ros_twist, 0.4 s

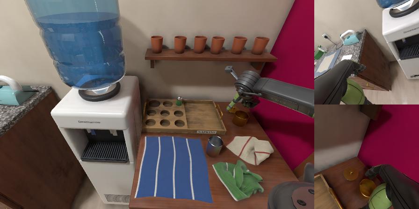R 405 -639 114, 26 -2 -97, -7 -100 0, 87, tips 15 -4 124, 24 98 126, 6 98 126, -10 40 66, -22 39 60. L 427 283 256, 0 0 -100, -100 0 0, 96, tips 15 12 123, 21 -106 124, 4 -106 125, -13 -107 122, -28 -104 102. Base. Head -28 38. Camera 97 -42 554, 69 -37 -62, -47 -88 0

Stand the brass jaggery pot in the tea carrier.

right_twist: {linear: {x: -0.054, y: -0.080, z: -0.045}, angular: {x: 0.00, y: -0.01, z: -0.14}}
right_gripper: {position: 0.088}
right_thumb: {thumb_x: 0.000, thumb_y: 0.000, thumb_z: 0.000}
right_index: {index_x: 0.000, index_y: 0.000, index_z: 0.000}
right_middle: {middle_x: 0.000, middle_y: 0.000, middle_z: 0.000}
right_ring: {ring_x: 0.000, ring_y: 0.000, ring_z: 0.000}
right_little: {little_x: 0.000, little_y: 0.000, little_z: 0.000}
left_twist: {linear: {x: -0.001, y: -0.001, z: 0.000}, angular: {x: 0.00, y: 0.00, z: 0.00}}
left_gripper: {position: 0.096}
left_thumb: {thumb_x: 0.000, thumb_y: 0.000, thumb_z: 0.000}
left_index: {index_x: 0.000, index_y: 0.000, index_z: 0.000}
left_middle: {middle_x: 0.000, middle_y: 0.000, middle_z: 0.000}
left_ring: {ring_x: 0.000, ring_y: 0.000, ring_z: 0.000}
left_little: {little_x: 0.000, little_y: 0.000, little_z: 0.000}
cmd_vel: {linear: {x: 0.000, y: 0.000}, angular: {z: 0.000}}
head: {pan: 0.00, tilt: 0.00}
